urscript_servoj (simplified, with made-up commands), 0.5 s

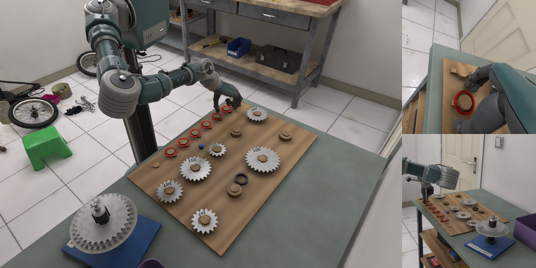R joints 74 40 -101 122 42 -49 43, 419 32 28, 2 0 -100, 59 81 1, 57, tips 15 11 124, 24 83 125, 6 83 125, -10 40 66, -22 39 60. Torso joints 712. Base. Camera 815 -719 653, -42 61 -67, 84 55 -4
servoj([1.2870, 0.6962, -1.7635, 2.1304, 0.7281, -0.8628, 0.7575])
rq_move(105)
set_thumb([0.015, 0.011, 0.124])
set_index([0.024, 0.083, 0.125])
set_middle([0.006, 0.083, 0.125])
set_ring([-0.010, 0.040, 0.066])
set_little([-0.022, 0.039, 0.060])
set_torso([0.712])
set_base([0.000, 0.000, 0.0000])

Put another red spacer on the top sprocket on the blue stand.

servoj([1.2794, 0.6952, -1.7672, 2.1256, 0.7173, -0.8581, 0.7589])
rq_move(152)
set_thumb([0.015, 0.022, 0.124])
set_index([0.024, 0.072, 0.125])
set_middle([0.006, 0.072, 0.125])
set_ring([-0.010, 0.040, 0.065])
set_little([-0.021, 0.039, 0.059])
set_base([0.000, 0.000, 0.0001])
